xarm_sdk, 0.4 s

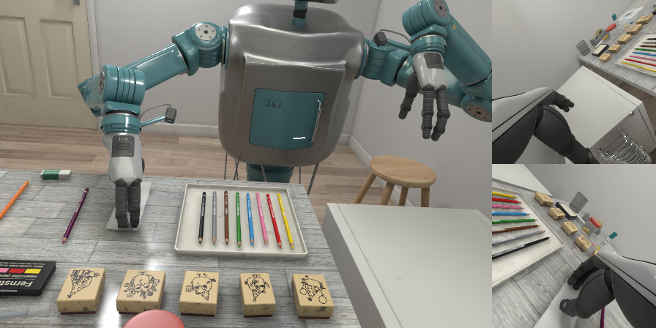R 652 -337 15, 1 0 -100, 99 15 1, 28, tips 14 23 124, 21 66 126, 4 66 126. L 510 200 167, 0 0 -100, -100 0 0, 96, tips 15 12 123, 21 -106 124, 4 -106 125. Camera 1203 -201 380, -90 9 -42, 5 99 9
right.set_servo_cartesian([652.2, -337.3, 15.5, 179.7, -0.1, 98.4])
right.set_gripper_position(252)
right.move_thumb(13.9, 23.0, 124.4)
right.move_index(21.0, 66.5, 125.7)
right.move_middle(4.0, 66.4, 125.6)
left.set_servo_cartesian([509.7, 199.9, 167.1, -180.0, 0.0, -90.0])
left.set_gripper_position(850)
left.move_thumb(15.2, 12.0, 123.1)
left.move_index(21.2, -105.6, 124.3)
left.move_middle(4.1, -106.2, 125.3)

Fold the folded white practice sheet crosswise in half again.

right.set_servo_cartesian([661.0, -333.6, 15.0, 179.7, -0.1, 98.4])
right.set_gripper_position(244)
right.move_thumb(14.6, 24.8, 124.4)
right.move_index(21.1, 67.5, 126.4)
right.move_middle(4.1, 67.1, 125.9)
left.set_servo_cartesian([510.2, 199.8, 166.4, -180.0, 0.0, -90.0])
